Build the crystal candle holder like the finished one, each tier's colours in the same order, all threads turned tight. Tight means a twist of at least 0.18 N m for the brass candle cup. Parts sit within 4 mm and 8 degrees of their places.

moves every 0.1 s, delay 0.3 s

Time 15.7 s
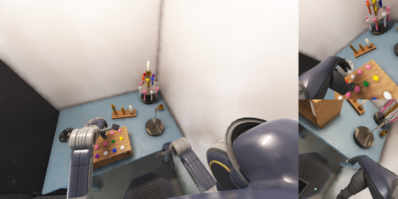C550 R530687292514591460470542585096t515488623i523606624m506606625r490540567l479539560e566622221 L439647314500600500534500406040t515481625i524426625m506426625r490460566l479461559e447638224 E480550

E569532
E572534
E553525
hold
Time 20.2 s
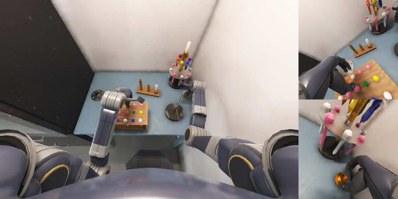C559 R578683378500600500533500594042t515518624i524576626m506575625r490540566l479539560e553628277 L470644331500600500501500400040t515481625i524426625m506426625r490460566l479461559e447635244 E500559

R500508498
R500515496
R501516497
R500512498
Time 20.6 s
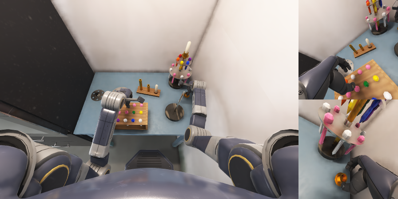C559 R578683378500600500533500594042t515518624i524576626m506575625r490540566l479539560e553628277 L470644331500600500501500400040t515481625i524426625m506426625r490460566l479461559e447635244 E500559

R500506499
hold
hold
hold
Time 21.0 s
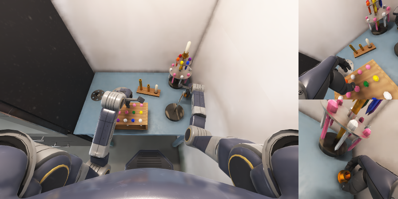C559 R578690377500600500533500594042t515518624i524576626m506575625r490540566l479539560e553628277 L470644331500600500501500400040t515481625i524426625m506426625r490460566l479461559e447635244 E500559

Rt500506500i500495500m500495500
hold
Rt500505500i500495500m500495500
Rt500504500i500495500m500495500
Rt500499500i500495500m500495500
Rt500499500i500494500m500495500
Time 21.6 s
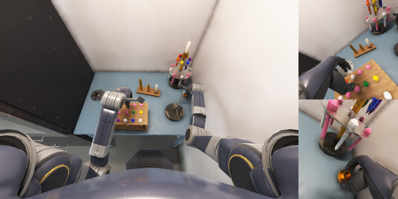C559 R579690377500600500533500594034t515522625i524572626m506572625r490540566l479539560e553628277 L470644331500600500501500400040t515481625i524426625m506426625r490460566l479461559e447635244 E500559

Ri500499500m500495500
Rm500495500
Rt500502500i500498500m500499500
Rt500508499i500495499m500498499r500500499l500500499
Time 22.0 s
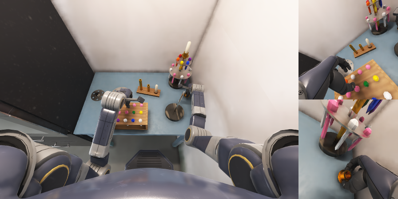C559 R579690377500600500533500594028t515523625i524566626m506566625r490540566l479539560e553628277 L470644331500600500501500400040t515481625i524426625m506426625r490460566l479461559e447635244 E500559

Rt500511498i500494499m500497498r500500497l500500497
Rt500509498i499496499l501500497
R499492500t501510498i499495499m500496498r500500497
R498480500500499500500t501511497i499494498r500500497l501501498
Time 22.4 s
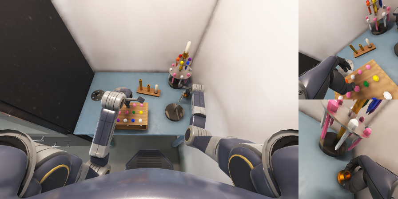C559 R579690377500600500533500594027t515523625i524565626m506563626r490540566l478540560e553628277 L470644331500600500501500400040t515481625i524426625m506426625r490460566l479461559e447635244 E500559

R496465501500497500500m500495498l501500498
R493451502500494500500r500500497l500500498
R488441502500492500500t502512497i499493498l500500498
R483437500500490500500t502514497m500494498r500501497l500500498
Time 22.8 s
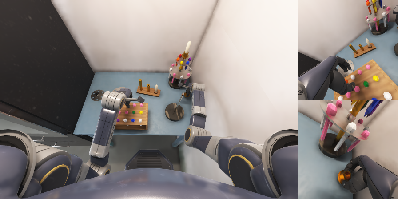C559 R578686378500600500533500595025t515524624i524565626m506563625r490540562l479540556e553629277 L470644331500600500501500400040t515481625i524426625m506426625r490460566l479461559e447635243 E500559

R478437496500487500500i499492498l500501498
R472440492500486500500r500501498l500501498
R464447485500485500500r500501498
R456458477499484500500l500501499
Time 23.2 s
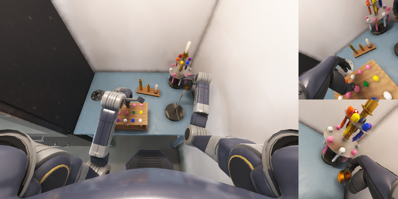C559 R573663378500600500522500598025t515524624i524565625m506563625r490540559l479540554e553628278 L470644331500600500501500400040t515481625i524426625m506426625r490460566l479461559e447635244 E500559

R450474469499483500500
R448491463499483500500t502514497r499501499
R449506459499483501500
R452518457499483501500
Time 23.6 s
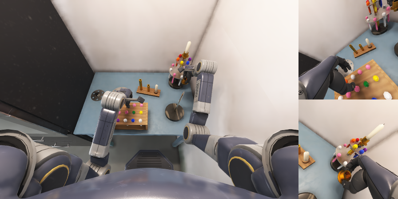C559 R558640372500600500500500600025t515524624i524564626m506563625r490541557l478541552e551627280 L470644331500600500501500400040t515481625i524426625m506426625r490460566l479461559e447635243 E500559

R455526457500483500500
R459531457500484500500
R464535457500484501500
R468538456499485501500
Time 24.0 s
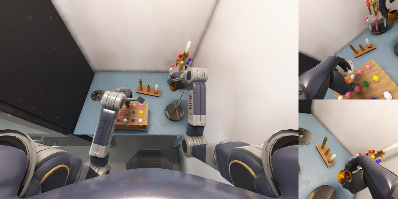C559 R537642356500600500475500597025t515524624i524565626m507563625r490542556l478542551e550632267 L470644331500600500501500400040t515481625i524426625m506426625r490460566l479461559e447635244 E500559

R473540455499486500500
R478542454500487500500
R487541453500489501500
R498537454500491501500
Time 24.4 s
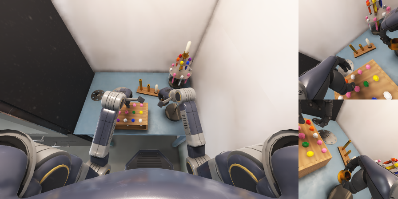C559 R521657337500600500452500588024t515524624i524565626m507563625r490542556l478542551e553635247 L470644332500600500501500400040t515481625i524426625m506426625r490460566l479461559e447635244 E500559

R505528462500494500500
R510518474500496500500
R509509486
R504503495
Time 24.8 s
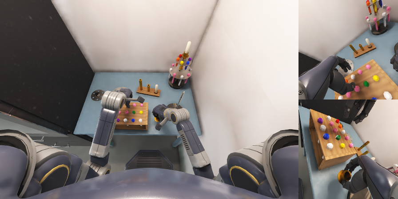C559 R515674317500600500438500578024t515524624i524565626m507563625r490542556l478542551e559632226 L470644332500600500501500400040t515481625i524426625m506426625r490460566l479461559e447635244 E500559

hold
R500499499
hold
hold
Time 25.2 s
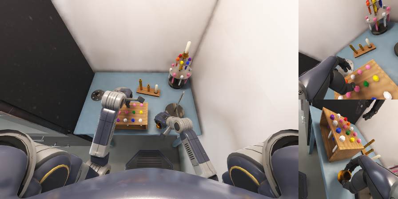C559 R518680310500600500435500576024t515524624i524565626m507563625r490542556l478542551e561629219 L470644332500600500501500400040t515481625i524426625m506426625r490460566l479461559e447635244 E500559

hold
hold
R500508500
R500517501500500501500
R500520501500500502500
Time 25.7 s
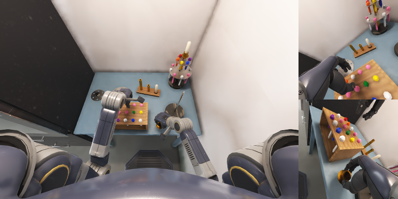C559 R518680310500600499435500576024t515524624i524565626m507563625r490542556l478542551e561629219 L470644332500600500501500400040t515481625i524426625m506426625r490460566l479461559e447635244 E500559

R500518501
R500513500
R500508499
hold
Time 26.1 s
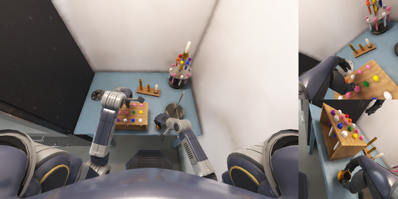C559 R518687311498600499435499576024t515524624i524565626m507563625r490542556l478542551e561630219 L470644332500600500501500400040t515481625i524426625m506426625r490460566l479461559e447635244 E500559

hold
hold
hold
R500500499t501507499i499496499m500497499 L501503512500500498500t500497499i500501500
R500500499500501501500t499500500i500499500m500499500 L502506528500500496500t501490498i499504499m500504499r500500499l500500499
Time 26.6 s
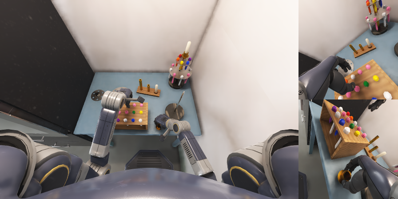C559 R518690311498600499435499576024t515524624i524565626m507563625r490542556l478542551e561630220 L470644332500600500501500400040t515481625i524426625m506426625r490460566l479461559e447635244 E500559

Rt500499500i500502500m500502500 L503508544500500493500t500497500i500501500m500501500r499500500l500500501
R501500500500502500500t500498500i500503500m500503500 L504510555501500489500t500491498i500504499m500504499r500500498l500500499
Rt500497500i500504500m500504500 L504511560501500486500t499500500i500500501m500500501r500500501l500500501
R500498499500501500500t500494500i500508500m500509500r500499502l500499501 L503511561501499484500t500504501
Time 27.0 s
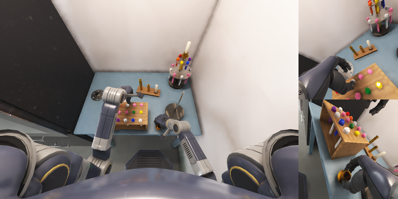C559 R518690311497600499436499577027t515523624i524565626m507563625r490542556l478542551e561630220 L471646340505600500500499400032t516475623i523428625m506428624r490460565l479461559e448635249 E500559

R500491498t500497500m500508500r501497503l500500503 L503511561501499484500r500500501
R501482497500501500500r500499506l500499504 L503512560501499485500t500504501
R505476494498504499500t500501500r500500504 L504513556501499487500
R512476488495508498500r500500503l501497504 L505514549501499490500
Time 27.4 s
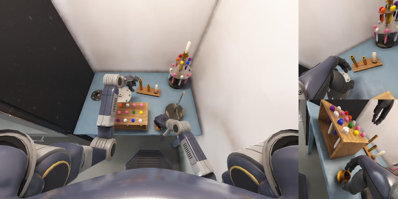C559 R518689311497600499437499578038t515518624i524572626m507571625r490541557l478541552e561629219 L474651366526597499501499400033t515476624i523428626m506428625r490460566l479461560e451632266 E500559

R523485476490515496500r500500502l501498503e503492484 L506514533501500494500
R533496465485522494500r500500502l501499503e501489478 L506512517502500497500
R537504461483525493500r500500502 L504507505
R537508462483526493500r500500502
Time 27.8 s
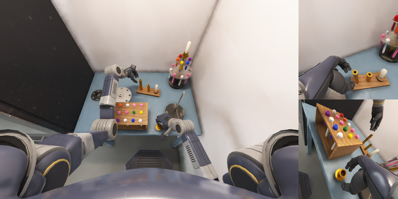C559 R522680306499600494445504583041t515519624i524575626m507574625r490540562l478539557e561628216 L477657389542591499501499400035t515478624i523428626m506428625r490460566l479461560e451624285 E500559

R535510464484525493500r500500502l500500501 L500500499500499500500
R532510467486521494500
R525507475490514496500
R518503483494507498500
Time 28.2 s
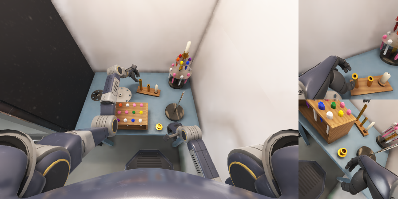C559 R538682290502595470481530593041t515519624i524575626m507574625r490540565l479539559e559623206 L478660392544590500501500400035t515478624i523428626m506428625r490460566l479461560e452622289 E500559

R509501490498503499500
hold
hold
hold
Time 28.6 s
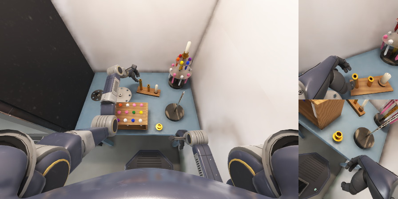C559 R548684280500591458499542591041t515519624i524575626m507574625r490540566l478539560e556620201 L478660393544590500501500400035t515478624i523428626m506428625r490460566l479461560e452622288 E500559

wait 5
L501499499
hold
hold
L500499500
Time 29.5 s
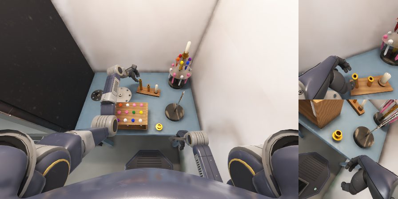C559 R548684279500591458500542591041t515519624i524575626m507574625r490540566l478539560e556619200 L478660392544590500501500400035t515478624i523428626m506428625r490460566l479461560e452622289 E500559

hold
L501500499t500497500i500503500m500503500
L505506498t500494499i500504499m500503499r500500499l500500499
L509514498t500498500i500502500m500502500r500499500l501500500
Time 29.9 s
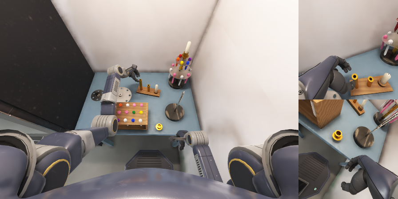C559 R548684279500591458500542591041t515519624i524575626m507574625r490540566l478539560e556619200 L479660393544590500501500400035t515478624i523428626m506428625r490460566l479461560e452622289 E500559

L509515498m500501500r500499500
L507512499r500500501
L504506499
L501501499
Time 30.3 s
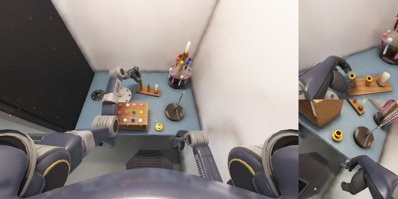C559 R548684279500591458500542591041t515519624i524575626m507574625r490540566l478539560e556619200 L481664392544590500501500400029t515474624i523431625m506431625r490460566l479461559e452622288 E500559

Lr500500499
hold
Lt500496500i500505500m500504500
Lt500495500i500506500
Lt500495500i500506500m500505500
Lt500495500i500506500m500505500
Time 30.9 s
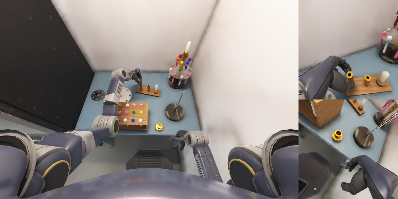C559 R548684279500591458500542591041t515519624i524575626m507574625r490540566l478539560e556619200 L483667392544590500501500400029t515475624i523431626m506431625r490460566l479461560e453622288 E500559

Lt500496500i500506500m500505500
Lt500500499i500507500m500505500
Lt500495498i500503498m500501499
Lt501488497i499504498m500502498r500500498l500500498
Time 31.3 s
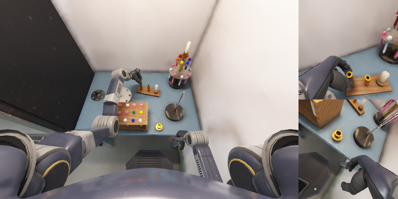C559 R548684279500591458500542591041t515519624i524575626m507574625r490540566l478539560e556619200 L483667392544590500501500400018t515470625i523438626m506437625r490460566l479461560e453622288 E500559

Lt502482495i499504497m500504497r500500497
Lt502485496i499506498m500506498r500500497l500500497
L500497499i499508498r500500497
L500491499m500507497r500500497l501500498
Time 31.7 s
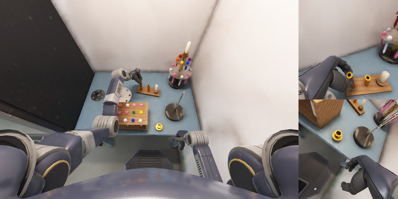C559 R548684279500591458500542591041t515519624i524575626m507574625r490540566l478539560e556619200 L483667392544590500501500400015t515469624i524441626m506438625r490460565l479461559e453622288 E500559

L500483499i498508497r500500497l501499498
L500476499
L502471498r500500497l500500498
L510465491
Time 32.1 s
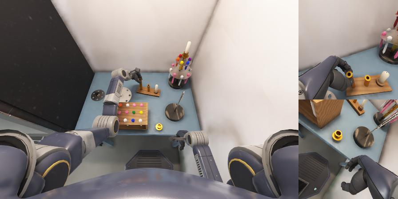C559 R548684279500591458500542591041t515519624i524575626m507574625r490540566l478539560e556619200 L483665392544590500501500400014t515468624i524440626m506438625r490460562l479461556e453622288 E500559

L520460483500501500500i499507498m499506498r500499497l500500498
L530459475
L536459471
L538460468r499499499l500499499
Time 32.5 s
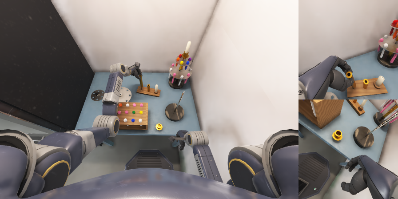C559 R548684279500591458500542591041t515519624i524575626m507574625r490540566l478539560e556619200 L484653391544590501501500400014t515468624i524441625m507438625r490460559l479460553e454622288 E500559

L538461468
L539462468
L540463468r500498499l500499499
L540464467
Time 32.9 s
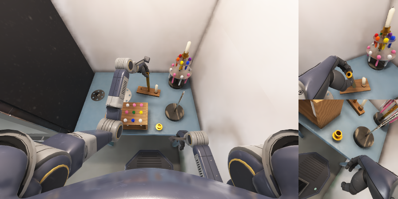C559 R548684279500591458500542591041t515519624i524575626m507574625r490540566l478539560e556619200 L499636379543590501501500400014t515468624i524440626m506438625r490459557l479460552e458624284 E500559

L540464466
L540465466
L540466466499501500500
L541467466
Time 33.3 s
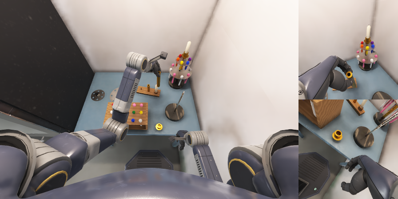C559 R548684279500591458500542591041t515519624i524575626m507574625r490540566l478539560e556619200 L516620366543590501501500400014t515468624i524440626m506438625r490457556l478458551e464623284 E500559

L540468467
L535473470
L529480475
L519491483
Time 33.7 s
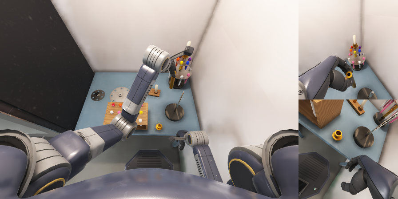C559 R548684280500591458500542591041t515519624i524575626m507574625r490540566l478539560e556619200 L534605351543590500501500400014t515468624i524440626m506438625r490457555l478458551e474617287 E500559

L510499490
hold
hold
hold
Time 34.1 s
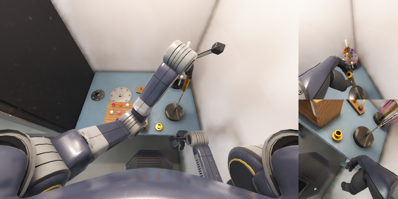C559 R548684280500591458500542591041t515519624i524575626m507574625r490540566l478539560e556619201 L547597341543590500501500400014t515468624i524440626m506438625r490457555l478458551e483612288 E500559

L499499499
hold
hold
hold
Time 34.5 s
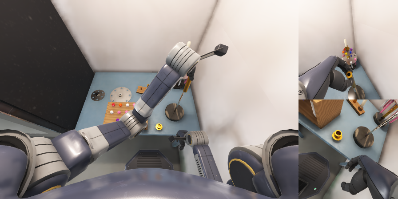C559 R548684280500591458500542591041t515519624i524575626m507574625r490540566l478539560e556619201 L548597340543590500501499400014t515468624i524440626m506438625r490457555l478458551e483612287 E500559

hold
hold
L498499499
hold
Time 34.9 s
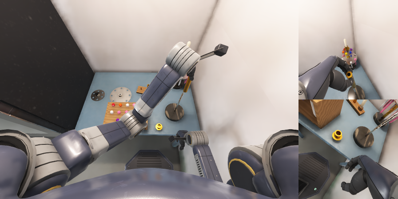C559 R548684280500591458500542591041t515519624i524575626m507574625r490540566l478539560e556619201 L548597340543590500501499400014t515468624i524440626m506438625r490457555l478458551e483612287 E500559

hold
hold
L499503498501500502500
L500507497501500504500
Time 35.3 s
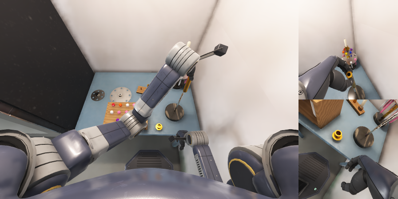C559 R548684280500591458500542591041t515519624i524575626m507574625r490540566l478539560e556619201 L548597340543590500501499400014t515468624i524440626m506438625r490457555l478458551e483612287 E500559

L500510497501500503500
L499511498
L499513499
L499516499
